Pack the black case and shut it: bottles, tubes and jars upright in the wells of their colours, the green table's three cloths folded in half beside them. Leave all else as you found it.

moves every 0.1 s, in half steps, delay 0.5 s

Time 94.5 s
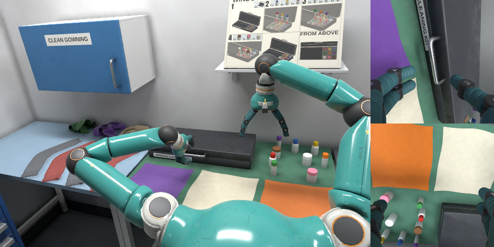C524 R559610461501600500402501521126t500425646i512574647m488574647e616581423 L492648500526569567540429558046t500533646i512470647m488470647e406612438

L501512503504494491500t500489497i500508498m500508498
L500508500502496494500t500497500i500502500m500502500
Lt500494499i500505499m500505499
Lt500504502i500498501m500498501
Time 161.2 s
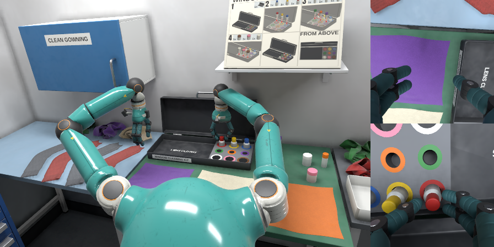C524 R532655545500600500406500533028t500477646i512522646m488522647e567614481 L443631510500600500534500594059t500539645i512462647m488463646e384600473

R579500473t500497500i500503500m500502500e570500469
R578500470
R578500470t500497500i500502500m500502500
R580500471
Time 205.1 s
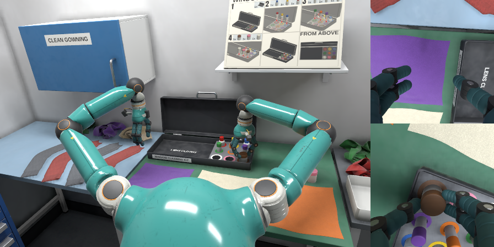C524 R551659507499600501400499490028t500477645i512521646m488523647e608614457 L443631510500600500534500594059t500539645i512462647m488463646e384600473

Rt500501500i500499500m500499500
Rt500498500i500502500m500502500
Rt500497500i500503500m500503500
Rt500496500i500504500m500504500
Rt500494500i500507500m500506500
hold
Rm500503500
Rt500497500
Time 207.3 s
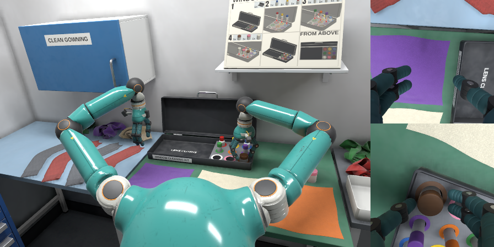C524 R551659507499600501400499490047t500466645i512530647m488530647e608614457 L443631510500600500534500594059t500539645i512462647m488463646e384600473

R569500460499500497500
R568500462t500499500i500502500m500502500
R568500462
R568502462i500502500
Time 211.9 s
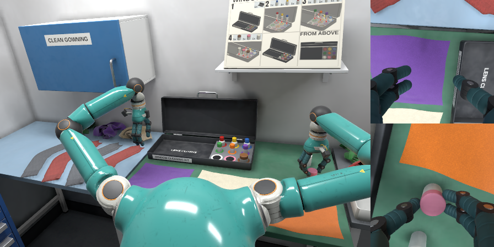C524 R613662472500600500400500491031t500475646i512522647m488524646e627617400 L443631510500600500534500594059t500539645i512462647m488463646e384600473

hold
R500490500
R500476500
R500454500
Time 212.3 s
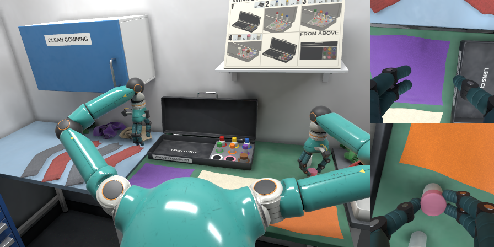C524 R613662472500600500400500491029t500477645i512522647m488523646e627617400 L443631510500600500534500594059t500539645i512462647m488463646e384600473

R497438501
R481440509
R465454520t500507498m500494499
R451474529t500508498i500494498
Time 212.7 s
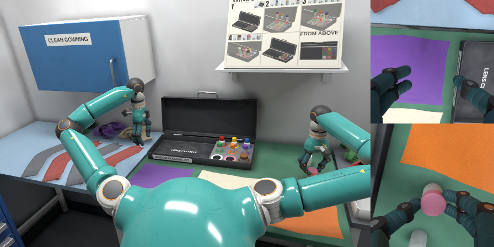C524 R613661472500600500400500491029t500477645i512522647m488523646e627617400 L443631510500600500534500594059t500539645i512462647m488463646e384600473

R440492533i500493498m500493499
R436498534m500493498
R436500534
R438500534
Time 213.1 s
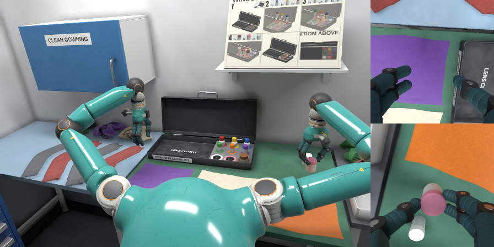C524 R609647474500600500400500491029t500477645i512522647m488523646e627615406 L443631510499600500534500594059t500539645i512462647m488463646e384600473

R438498534e486490553
R436498534
R436498534
R438500534
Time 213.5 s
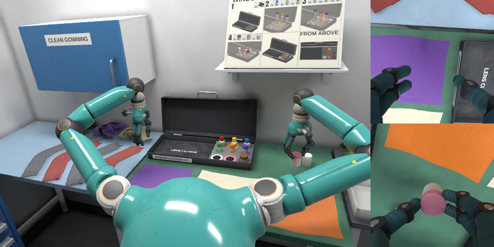C524 R597646481500600500400500491029t500477645i512522647m488523647e627615415 L443631510499600500534500594059t500539645i512462647m488463646e384600473

R438498534
R438498533
R438498533e470488550
R438498534
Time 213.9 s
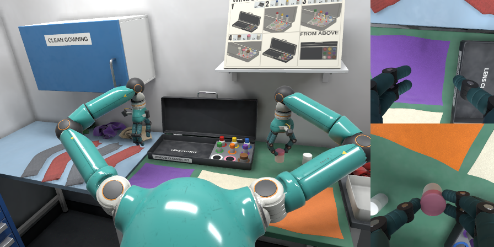C524 R582646488501600500400500491029t500476645i512522647m488522646e623613428 L443631510499600500534500594059t500539645i512462647m488463646e385600473

R436498534
R436500534
R437500532501500503500
R437500532
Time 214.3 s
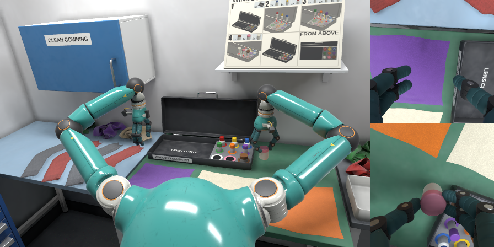C524 R569646496501600500400501491029t500476645i512522647m488522646e617611441 L443631510499600500534500594059t500539645i512462647m488463646e384600473

R437500532e453490543
R437504532
R442512530
R464526519
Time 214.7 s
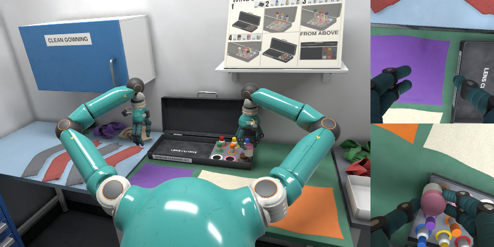C524 R554646503500600500400500491029t500476645i512522647m488522646e609609453 L443631510499600500534500594059t500539645i512462647m488463646e384600473

R486536507
R497530501
R501518498
hold
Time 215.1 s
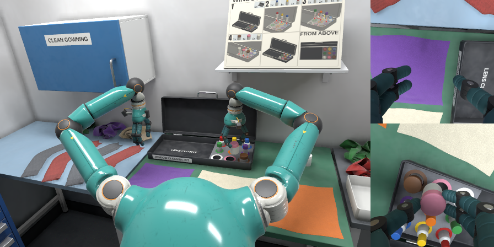C524 R540646510500600500400500491029t500476645i512522647m488522646e599608463 L443631510499600500534500594059t500539645i512462647m488463646e384600473

hold
hold
R502502501
R502504501502500501500
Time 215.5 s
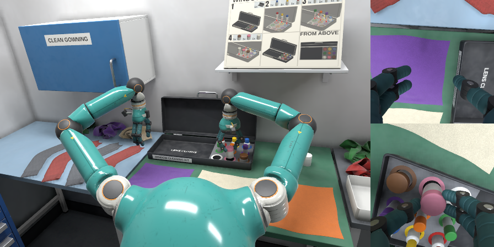C524 R537653511500600500400500491029t500476645i512522647m488522646e596611467 L443631510499600500534500594059t500539645i512462647m488463646e384600473

R502506501
R502508501
R500512500
R500514500
R500514500
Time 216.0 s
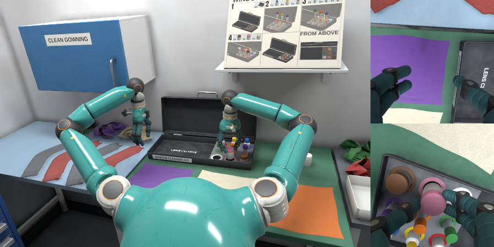C524 R537654511499600500400499491029t500476645i512522647m488522646e596611467 L443631510500600500534500594059t500539645i512462647m488463646e384600473

R500516500
R500518500
R500516500
R500512500e500500500
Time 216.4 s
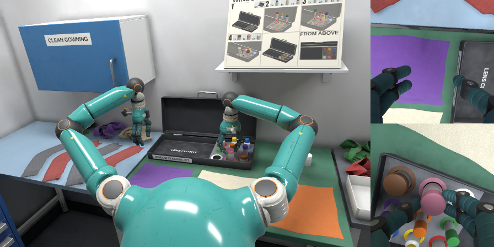C524 R537656512499600501400499491029t500476645i512522647m488522646e597613467 L443631510500600500534500594059t500539645i512462647m488463646e384600473

R500510500e502494496
Re500500500
hold
hold
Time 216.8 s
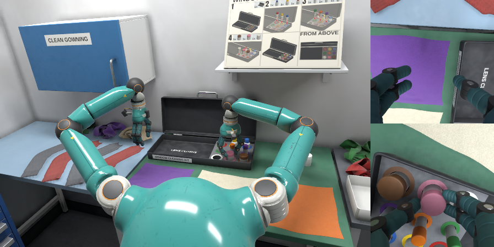C524 R537659512499600501400499491029t500476645i512522647m488522646e597614467 L443631510500600500534500594059t500539645i512462647m488463646e384600473

Rt500507498i500495499m500495499
Rt500502500i500498500m500498500
Rt500499500i500501500m500501500
Rt500498500i500502500m500502500
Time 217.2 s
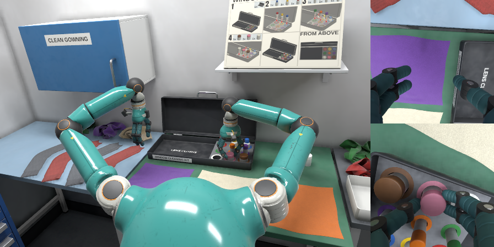C524 R537661512499600501400499491028t500476645i512522647m488522646e598614467 L443631510500600500534500594059t500539645i512462647m488463646e384600473

Rt500497500i500503500m500503500
Rt500496500i500504500m500504500
Rt500495500i500506500m500505500
hold
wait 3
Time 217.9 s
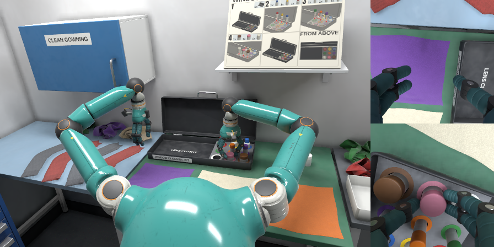C524 R537661512499600501400499491034t500474646i512524647m488525647e598614467 L443631510500600500534500594059t500539645i512462647m488463646e384600473

hold
R500488500
R503474499
R514456497
R530444495t500499500i500501500m500501500
R553462492
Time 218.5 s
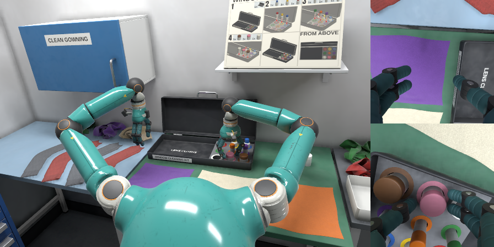C524 R537661512499600501400499491043t500469646i512530647m488530647e598614467 L443631510500600500534500594059t500539645i512462647m488463646e384600473

R572486489t500498500i500502500m500502500e541496461
R583500488e546500454
R583502488i500502500m500502500e544504453
R582502487t500499500
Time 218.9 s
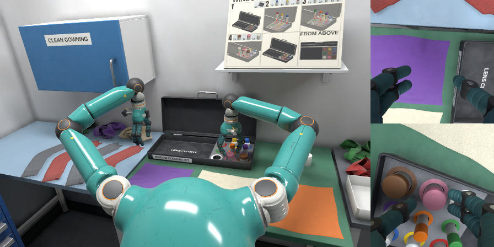C524 R539654511499600501400499491043t500469646i512530647m488530647e599611465 L443631510500600500534500594059t500539645i512462647m488463646e384600473

R581500489t500499500
R583502489499500497500t500499500i500501500m500501500
R583502489t500498500i500502500m500502500
R583500489
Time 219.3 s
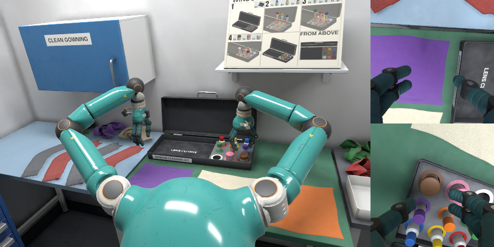C524 R553650509499600501400499491046t500468646i512531647m488531647e606611458 L443632510500600500534500594059t500539645i512462647m488463646e384600473

R581500489t500498500
R582502487m500501500
R583502488i500501500m500502500e519502460
R583500489t500499500e516500463
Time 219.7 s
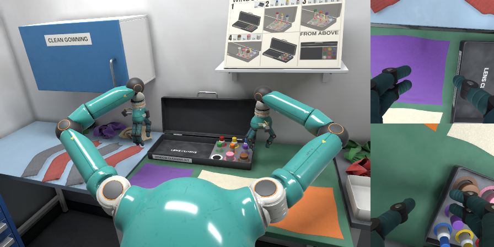C524 R574651507500600500400500491049t500467646i512532647m488532647e616614445 L443631510500600500534500594059t500539645i512462647m488463646e384600473

R581500489t500498500i500502500e512498466
R581502489
R579502488m500501500
R569504490
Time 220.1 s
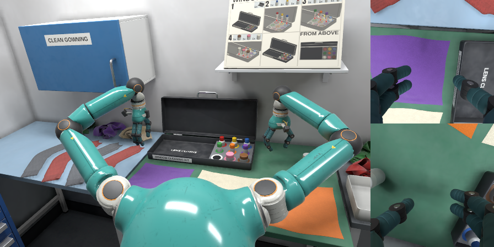C524 R590651504499600500400499491052t500465646i512534647m488534647e620615439 L443631510500600500534500594059t500539645i512462647m488463646e384600473

R551506493
R528510496
R509512499
R502510501
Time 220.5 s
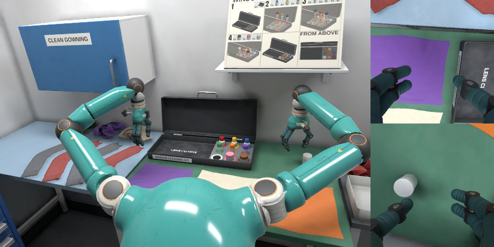C524 R608651502499600500400499491055t500463646i512535647m488535647e623615431 L443632510500600500534500594059t500539645i512462647m488463646e384600473

hold
hold
hold
R500502500
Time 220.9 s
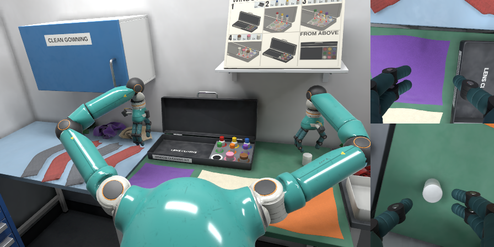C524 R620653500499600500400499491055t500463646i512535647m488536647e624616428 L443631510500600500534500594059t500539645i512462647m488463646e384600473

R498508499t500501500i500499500m500499500
R497516501t500504499i500497499m500497499
R497522501t500503500i500497500m500497500
R498526499t500503500
R500524500t500502500i500498500m500497500
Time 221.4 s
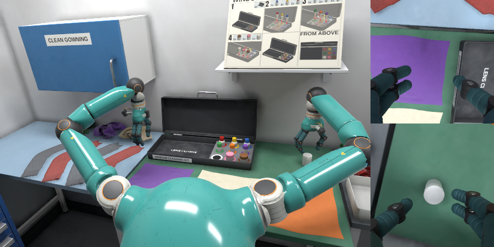C524 R620654501500600500400500491055t500463646i512535647m488536647e624616428 L443631510500600500534500594059t500539645i512462647m488463646e384600473

R500518500t500503500i500498500
R500514500t500502500i500498500m500498500
R500510500t500503500i500497500m500498500
Rt500500501i500499500m500499500
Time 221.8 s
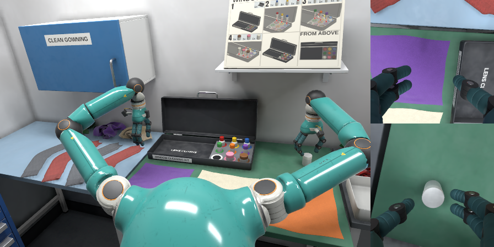C524 R619658501500600500400500491050t500466645i512533646m488533646e625617427 L443631510500600500534500594059t500539645i512462647m488463646e384600473

R500502500t500499500
Rt500499500
hold
hold
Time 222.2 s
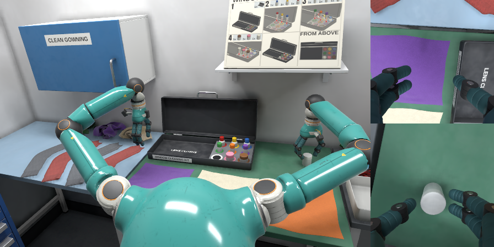C524 R619662501500600500400500491045t500469645i512531647m488531646e625617427 L443631510500600500534500594059t500539645i512462647m488463646e384600473

Rt500505500i500495500m500496500
hold
Rt500505500i500495500m500496500
Rt500505500i500495500m500496500
Rt500505500i500495500m500496500
Rt500505500i500495500m500496500
